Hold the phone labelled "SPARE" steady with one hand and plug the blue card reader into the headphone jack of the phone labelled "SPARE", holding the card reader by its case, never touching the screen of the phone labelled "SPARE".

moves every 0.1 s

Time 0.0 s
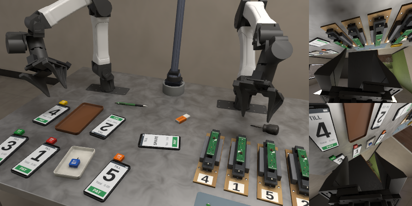C530 R414603452535568436586449493075 L579604413464571440573482435075

hold
R501500497501500501500
R502500492503499502500
R505499481505499503500
R509496469508498505471
R515494455510497508500
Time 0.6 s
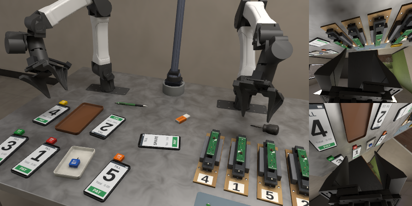C530 R416603447534573441587452492068 L579604413464571440573482435075

R522493444512497511500
R528495438513497513500
R531499436513498514500
R531504435511499516500
R532509436509500516500
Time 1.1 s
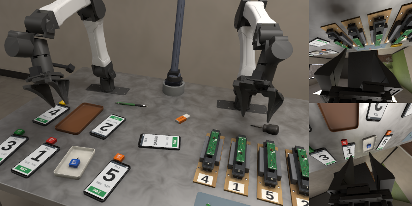C530 R427602423522587457595470488046 L579604413464571440573482435075

R533514434506501517500
R533520433502501516500
R530525438500501515500
R526528447498501513500
R520527457498501510500
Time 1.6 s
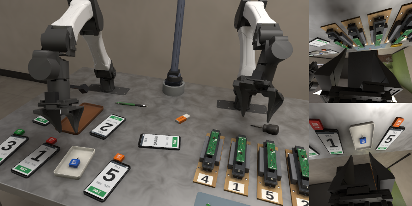C530 R439610397500592460599494486046 L579604413464571440573482435075

R515524467498501507500
R510521477498501505500
R505519489500501503500
R503514495
R502510498
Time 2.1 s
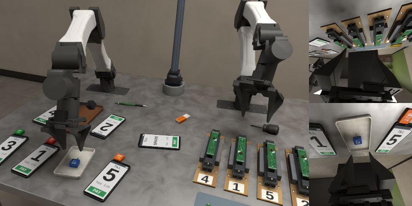C530 R442617389493591459599500485046 L579604413464571440573482435075

hold
hold
hold
R500514503502501499500
R498519505503502498500
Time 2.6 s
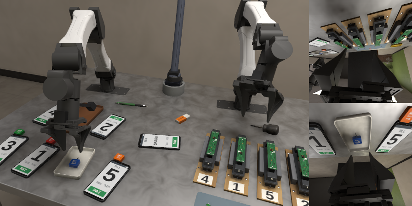C530 R442618389494591458599500485046 L579604413464571440573482435075

R499527506503503497500
R499531504503504497500
R497533503
R495531502502504498500
R496527502
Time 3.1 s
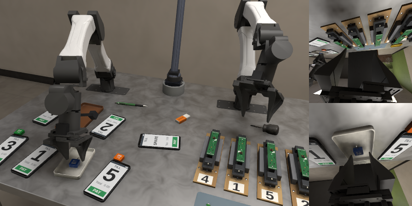C530 R441628390495592460598498481046 L579604413464571440573482435075

R497522501502502499500
R499517501
R499513502
R499511503
hold
hold
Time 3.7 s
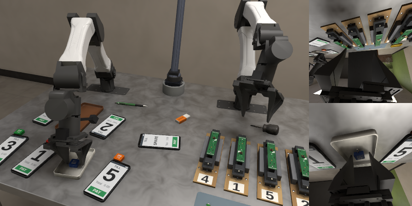C530 R441631390494592461598498481046 L579604413464571440573482435075

R499509502502501499476
hold
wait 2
R500503501501501499500
R500493499499501499496
R502484499
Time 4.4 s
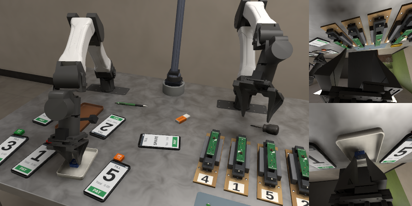C530 R441631390495592461598497481025 L579604413464571440573482435075

R504476500499501500500
R507468501500505500500
R510462503500510499500
R517461508502517498500
R522466514503524497500
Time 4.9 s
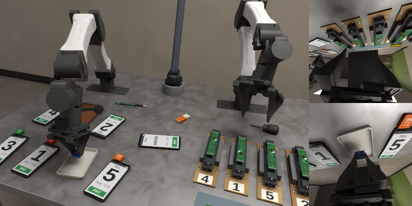C530 R445622393491594467594497467025 L579604413464571440573482435075

R527472519505531497500
R530476523505535499500
R531482527505537501500
R532490532505539504500
R532495532503539506500
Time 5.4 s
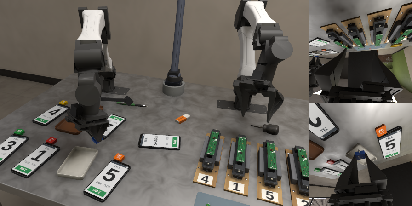C530 R457618404478596485565503424025 L579604413464571440573482435075

R533499531500539509500
R531505530499537510500
R527512528498533511500
R521516524498527511500
R516518519497521510500
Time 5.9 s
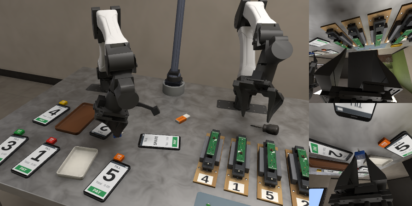C530 R469622415461592498521507402025 L579604413464571440573482435075

R511518513498514507500
R506519509
R503517506501503503500
R501513504
hold
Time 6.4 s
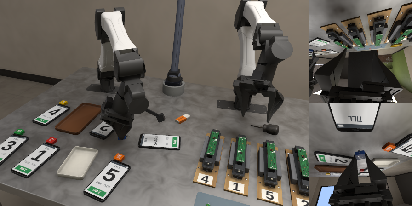C530 R472626417457590500511505401025 L579604413464571440573482435075

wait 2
R500505501500499501500
R500505500499498500500
R501509500498498500500
R501512499497498501500
R501515499498498501500
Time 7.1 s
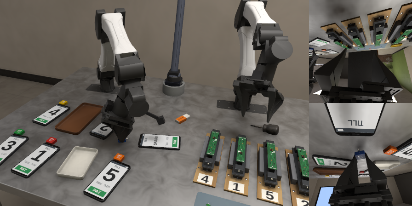C530 R472629417457590499512504401025 L579604413464571440573482435075

R501516501499498501500
R500514502
R499513502501499501500
hold
R500513503
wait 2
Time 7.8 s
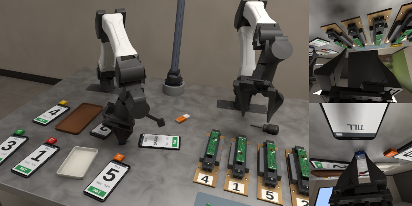C530 R472631417457590497513502401025 L579604413464571440573482435075

R500513503502499501521
hold
R500513500
hold
R502506496498500499500 L497499500501501500500
R503494495497500499500 L492499501502503499500
R503484495497499498500 L482496500505507498500
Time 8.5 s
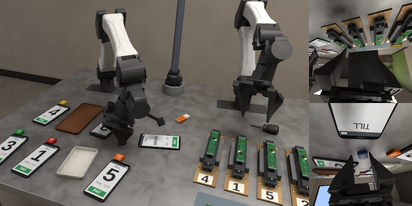C530 R472631419456590498514505401046 L578604413463572441573483434075

R500478494498499497500 L468492499506512496500
R500473495499495495500 L454490499508519494500
R498470497502491493500 L441491500509525492500
R495473500506484491500 L432497502511529490500
R493479504510478490500 L426504504511531489500
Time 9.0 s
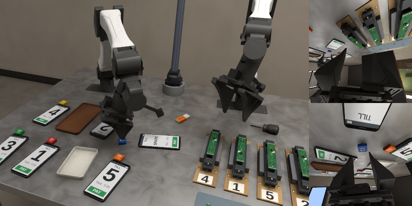C530 R471624419461592499524509403046 L558602412456581461549486414075

R492487507513473488500 L424511506511533488500
R493494510515470487500 L425517509511533488500
R493496509514468486500 L431521508511531488500
R493497509513466485500 L438524507509528489500
R493498508512466485500 L450525505507523491500
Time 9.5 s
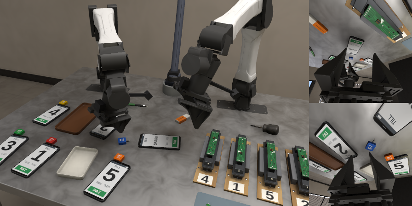C530 R468621423478597505565519426046 L527608414460591494505495400075

R493498508510465485500 L463525505506518493500
R494499506508465484500 L476524505504512494500
R495499504507465483500 L486521504503507496500
R496499502505465483500 L494516503
R497498501503465483500 L497510500
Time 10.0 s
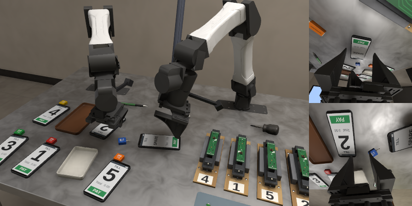C530 R466619426497599511596506471046 L518617416467594505489501401075

R498498500502466483500
R499497500500466482500
R500496498498465482500
R500492497494465481500
R502490495492466481500
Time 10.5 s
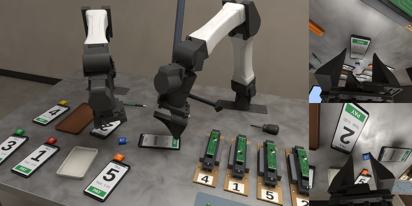C530 R466618427517598513596481522046 L517618415466594504489501401075

R503489495491466481500
R504489495489467481500
R504490496488468481500
R505491495487468482500
R505493494486469482500
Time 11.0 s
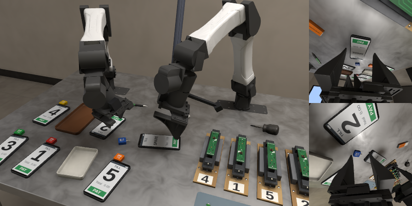C530 R467616425536592513565465567046 L517618415466594504489501401075

R506494492484469482500
R507494491483470482500
R508493490481471482500
R509493488479471482500
R509493487478473482500
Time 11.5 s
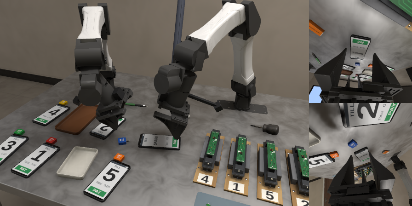C530 R471615421553584512519474595046 L517618415466594504489501401075

R509495488479476484500
R508500490483481487500
R506508493488486490500
R503511495492491493500
R501512498
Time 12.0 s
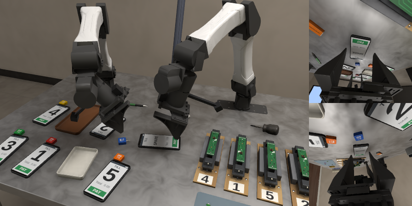C530 R474616417564576511489495599046 L517618415466594504489501401075

R500510499
R499508500500499499500
R499505500
hold
hold
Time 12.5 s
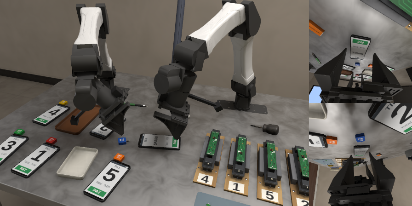C530 R474618416565575511487497599046 L517618415466594504489501401075

R498509503502500498500 L498505502500500501500
R497513505 L496506503500499503500
R496520506503499498500 L495512505500498504500
R496524506503499498500 L495516506499498504500
R497523504503499498500 L495519506500499503500
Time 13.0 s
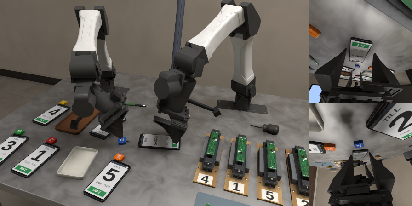C530 R473623418566574513486495599046 L516623416464593504491500400075

R498520502 L496518505
R499515501 L497513503
L498509503
hold
hold
hold
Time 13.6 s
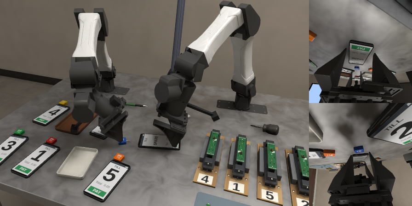C530 R472626418566574513486494599046 L515626416462592503491499400075

R502508502502501499500 L500508502
R503510503503501499500 L500511501501501500500
R505513503 L500514501
R505514503 L501516501
R505514503 L501516502
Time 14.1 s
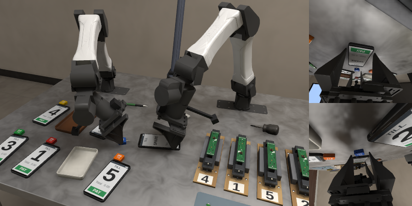C530 R473629418566574514487493599046 L516629416462592503490499400075

R505513503 L501515502
R504511502 L501512501
L501510502
hold
hold
R503506503502500499475 L502510502501500500490
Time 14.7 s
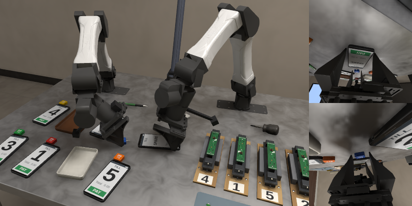C530 R474631418566574513487494599046 L516630416462592503491499400075

hold
L501510502
hold
hold
R503506504502500499495
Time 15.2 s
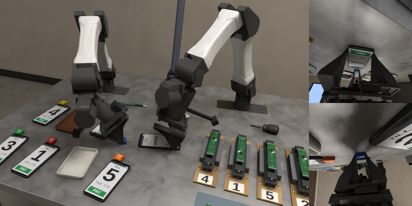C530 R474631418567573513487494599025 L516630416461592503490499400068

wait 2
R502503503 L501510502501501499496
R502497502501501500500 L502508502
R503493501500504500500 L502507501501500499500
R504492501500509500500
R503491500499514501500
R503491499498517502500
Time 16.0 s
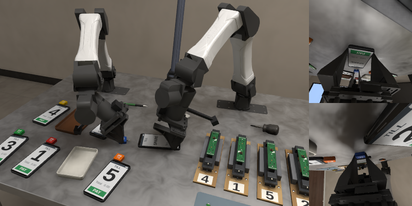C530 R474630418567574506499493600025 L516630416461592503490499400068

R503493498498517502500
R503496499499515501500
R503498501499511501500
R503499502
hold
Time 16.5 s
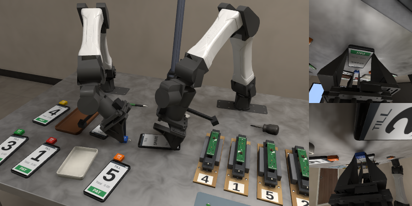C530 R475629418566575494516494599025 L516630416461592503490499400068

R502498500
R501498500
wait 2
R503500496500501501500
R505503493
R507505491
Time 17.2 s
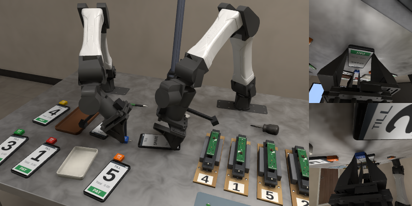C530 R476629418566575494516493598025 L516630416461592503490499400068

R508507490
R507508494500500502500
R505507498501500502500
R503505499
hold
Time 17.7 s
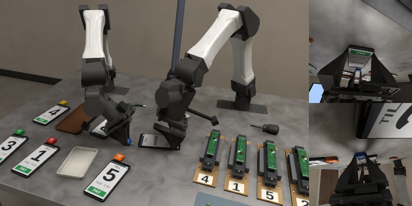C530 R478631416565576494517494598025 L516630416461592503490499400068

hold
R503504499 L503509502
R505504498 L505510503502500498500
R506505497 L507513505503501496500
R506505497500500500500 L508514506
R507505497500499500500 L508515506
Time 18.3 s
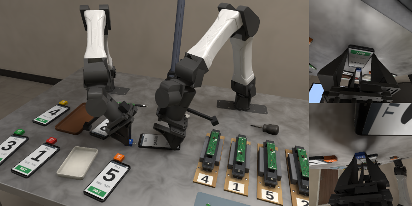C530 R480631416565576494516494598025 L516630416461592503490499400068

R509505497 L507515506
R512504497500499499500 L507515506
R514503497500499498500 L507514506
R516502496499498498500
R518501496498497497500
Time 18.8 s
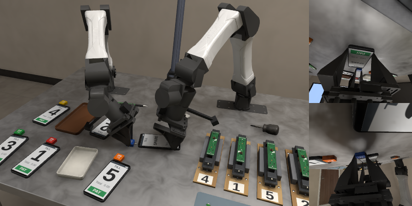C530 R481631415565575494517493598025 L516630417461592503490499400068

R519501495
hold
hold
R515502499499496496500
R512501503500496495500
R509500505
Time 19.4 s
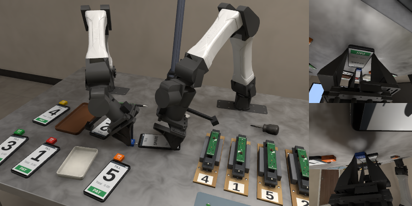C530 R481631416565575494517493598025 L516630417461592503490499400068

R505500506501498495500
R505499507
R506499508502498496500
R510499506501498497500
R513499503501498497500
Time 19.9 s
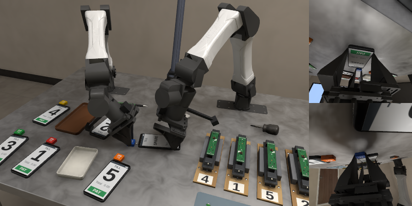C530 R481631415566575494515494599025 L516630417461592503490499400068

R515500500500498497500
R515500497499498497500
hold
R513500497498497497500
hold
L506514506
R513500497
hold
R514499496 L506514505503501497500
R520497495498496495500 L501514505503502499500
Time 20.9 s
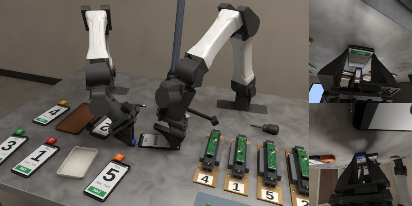C530 R482631415566575494516494599025 L516630417461592503490499400068

R527494494497496492500 L494514505502503501500
R534491493496494489500 L488513504502504504500
R541488493495493487500 L482512504502505506500
R549485493494491484500 L477511504501506508500
R556483493493490483500 L472510504501507510500
R557483493493489482500 L472510504
hold
R556483492
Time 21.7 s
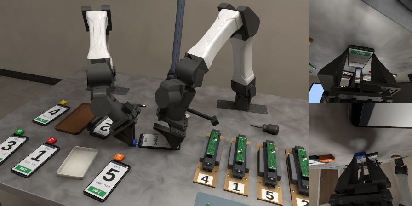C530 R483631415567574495516492598025 L515630417461592503490499401068

hold
R557482493492489482500 L471509503501507511500
R560478494491488481500 L469508501500507511500
R563475495490487479500 L467506500500507512500
R564474496 L467506499
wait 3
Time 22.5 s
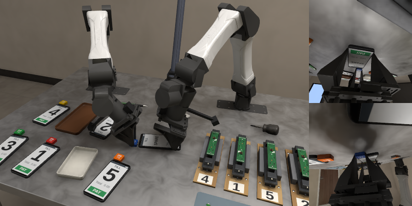C530 R485630415567574495515493599025 L515630417461592503490499401068

R563472496490487477500 L461502500499507515500
R566471496490486476500 L458500500499508516500
L457500500
hold
hold
R568467495489486474500 L455498502499508518500
R570465495489485473500 L453497503499509519500
R570465495489485472500
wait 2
R574462495488484471500 L450496503498510520500
R578460496488483469500 L446494503498511522500
R582458497487482468500 L443492503498511523500
R585455497487481466500 L440491503497512525500
R588453498486480465500 L436489503497513526500
R590450499486479464500 L433488503497513528500
R590450499
hold
R587451499 L433488503
hold
R582453500488481465500 L434489503497514527500
R568463501491485472500 L447496503499511522500
R548476502495490480500 L464503504501508515500
R523491503500496490500 L483510507504505507500
R499504505504501499500 L500516510506502499500
R488510507506504503500 L510519512507500495500
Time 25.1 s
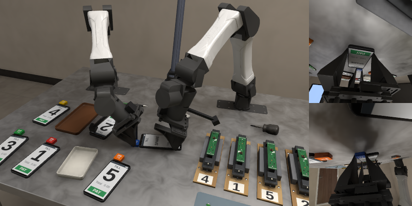C530 R484631414566575493516494599025 L517630416462593503491499400068

R482512509507505505500 L516520513507499492500
R485512509507504504500 L517520513
R492510509506503502500 L515518512507499493500
R495509509506502501500 L508514509505500496500
R497508508505502500500 L502509506504500499500
L502509505
hold
R497508508
hold
R497508508505501501517 L501509506503500499510
hold
L502509505
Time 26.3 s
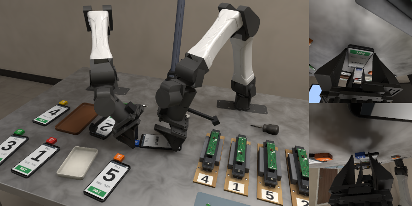C530 R484631415566575493516494599042 L516630416462592503491499400075

L503509505504500499500
R497506507 L502507506
R499498503502501500500 L499500503502501500500
R500488499499500499500 L498491499500500501500
R498480499498500498500 L500482497499500501500
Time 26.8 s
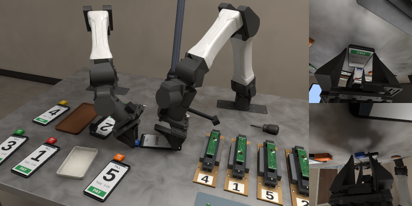C530 R484631415566575494516494599042 L517630416462593503491500400075

R496470499 L502474496499501502500
R490459497 L506462496
R485451495 L511453495
R481449496 L515449495498500503500
R481453499 L519452496
